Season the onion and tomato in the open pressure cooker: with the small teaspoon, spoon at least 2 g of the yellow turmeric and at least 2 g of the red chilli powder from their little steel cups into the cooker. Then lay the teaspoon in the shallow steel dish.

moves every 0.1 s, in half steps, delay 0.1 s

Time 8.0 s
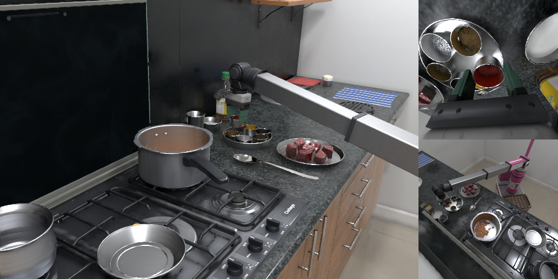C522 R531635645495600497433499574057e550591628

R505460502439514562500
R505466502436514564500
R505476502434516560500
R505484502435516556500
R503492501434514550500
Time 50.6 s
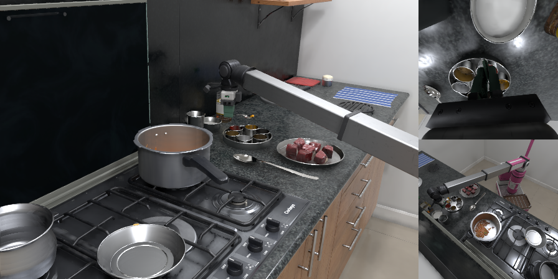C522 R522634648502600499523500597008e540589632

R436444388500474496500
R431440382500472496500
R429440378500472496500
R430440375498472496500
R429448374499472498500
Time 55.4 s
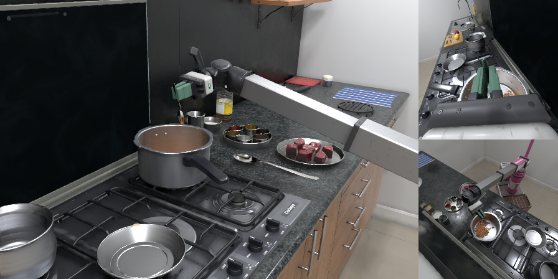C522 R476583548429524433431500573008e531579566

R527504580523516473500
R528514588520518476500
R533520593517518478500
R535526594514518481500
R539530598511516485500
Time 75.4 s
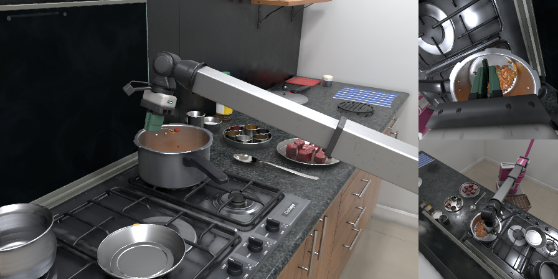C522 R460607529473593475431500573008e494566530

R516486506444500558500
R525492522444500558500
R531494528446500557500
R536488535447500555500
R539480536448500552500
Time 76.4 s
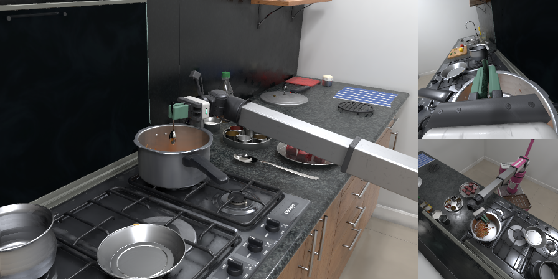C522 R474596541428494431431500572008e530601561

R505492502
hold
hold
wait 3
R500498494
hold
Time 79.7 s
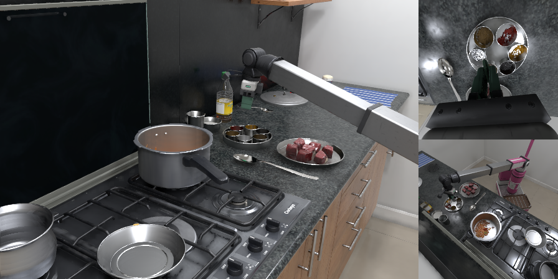C522 R542620632492600502529500596008e561575610

R604532608495532489500
R598544598496528491500
R582560581497524493500
R555574553498516494500
R530578529498508496500
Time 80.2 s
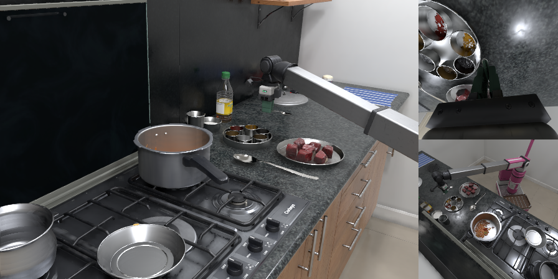C522 R565633657500600499551500586008e579586635

R509580507
R502576499
R498558496
R499544498
R499526498
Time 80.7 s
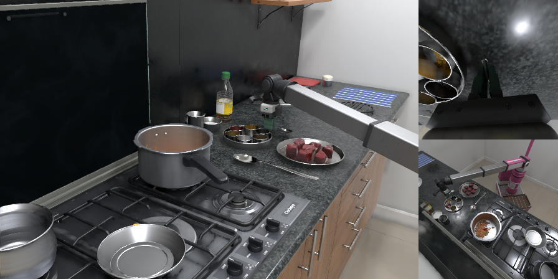C522 R568652659502600499553500585008e583604639

R499518498500500500520
R499508498
hold
hold
hold
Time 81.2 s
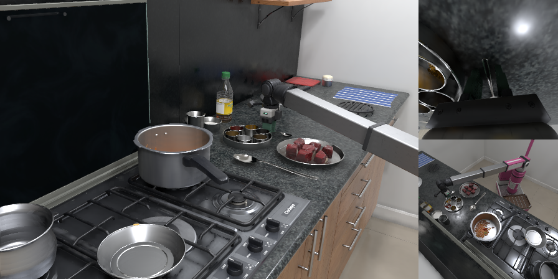C522 R568656659501600499553500585028e583608639

hold
hold
hold
R500496500
R501496502
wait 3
R499482498
R498464496500500500503
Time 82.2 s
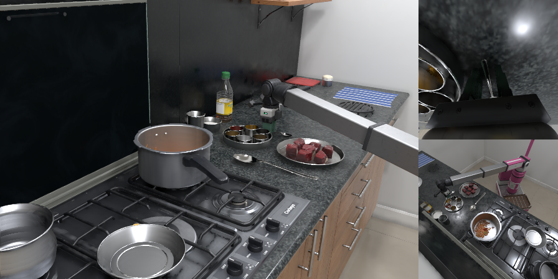C522 R568655659502600499553500585028e583608640

R496442495502494499500
R491432493502484499510
R473434487500454500500
R455448480501426502511
R439460474501408502500
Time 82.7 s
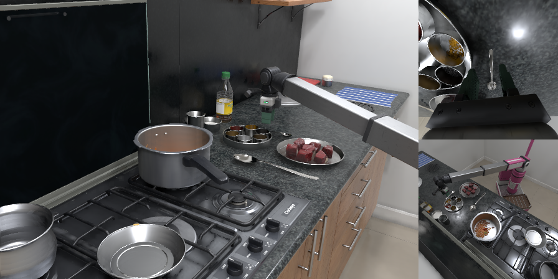C522 R564642658502600499533500594052e580597638

R428468469501406502509
R414482465500410500500
R402496459500418500507
R402504459501426502500
R415504462499436503500
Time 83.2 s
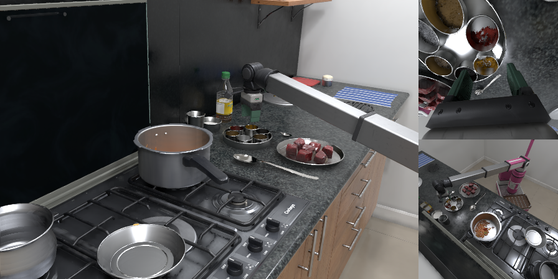C522 R544638650501600500458500591068e562592631

R438508472499454503500
R463510483500472500500
R484508492500486500500
R494500496500496500503
hold
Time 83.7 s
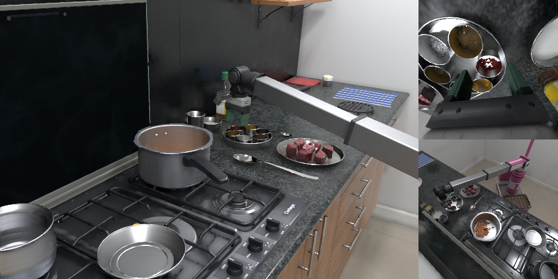C522 R532640645500600500432500574068e549594626

hold
hold
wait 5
R503512501500502500500
R504526500500504500500
R504534500500504500500
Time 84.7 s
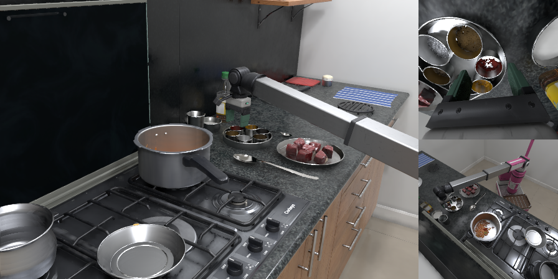C522 R532642645500600500434500575071e550595626

R502530499500504500500
R500520500
hold
hold
R501494497500500500479
hold
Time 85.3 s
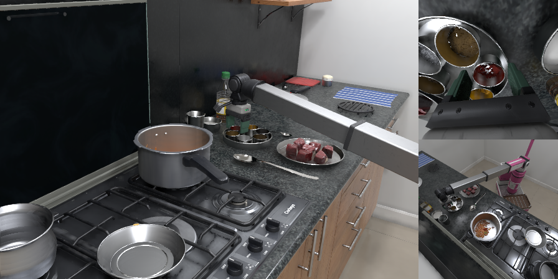C522 R533648645500600500435500576071e550601627

hold
hold
hold
hold
R499496498502500499493
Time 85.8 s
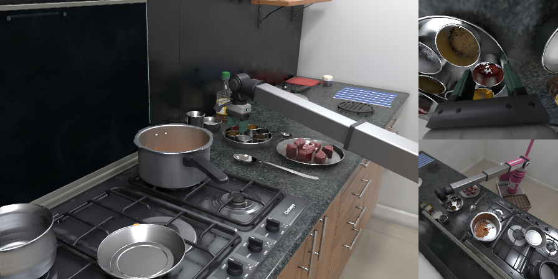C522 R533648645500600499435501576057e550601627

hold
hold
hold
hold
hold
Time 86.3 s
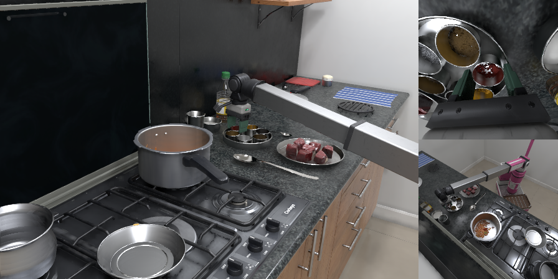C522 R533648645501600500435500576057e550601627

R498496496
hold
hold
hold
hold
R499478498
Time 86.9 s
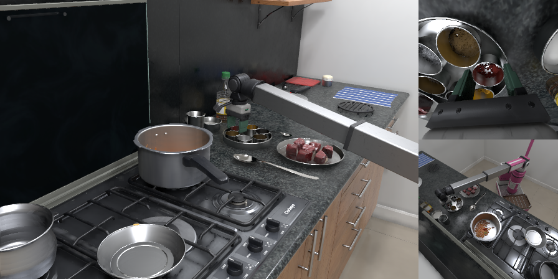C522 R532648645501600500435500576057e550601626

R499458498
R499434498497500503500
R501424497491502510500
R503430501474508531500
R505446502454512550500
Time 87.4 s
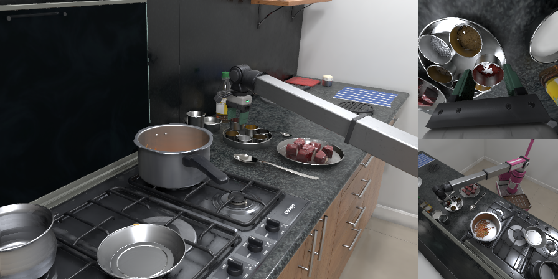C522 R532637645498600498436500577057e551591628

R506462504439514562500
R505468502436516564500
R505476502434516560500
R505482502434516554500
R503490501434514550500
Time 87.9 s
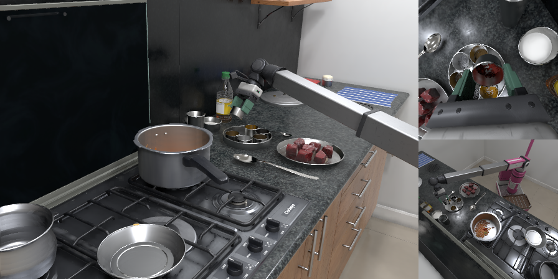C522 R533627646450575457444510582057e573593647

R503498501436512544500
R502502499442508537500
R502502499454506530500
R502498499474502522500
R499498498493500514500
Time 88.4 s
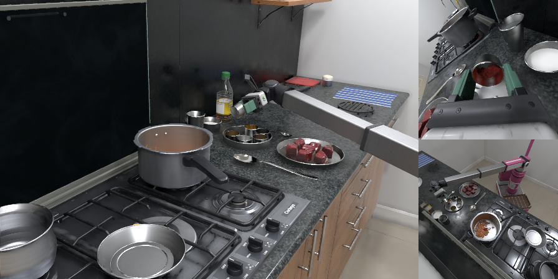C522 R534627646427524436444532576057e585616656

R499496498504498509500
R498496496507498506500
R499496498506498504500
R499496498506498504500
R499496498507500506500
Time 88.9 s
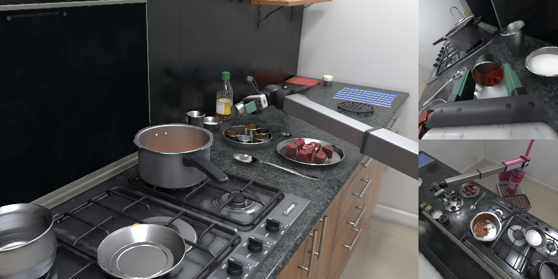C522 R534627646426517435441528576057e585619657

R501496497507500506500
R501496497506498504500
R499498498506498504500
R499496498514498507500
R499496498519496509500
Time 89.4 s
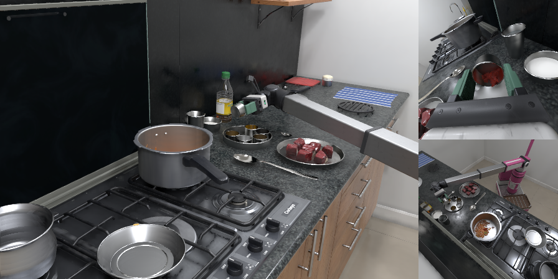C522 R534627647426517435439521576057e585619657

R499494498526494511500
R499496498528494510500
R501496497529494512500
R501498497527494513500
R499498498524492511500
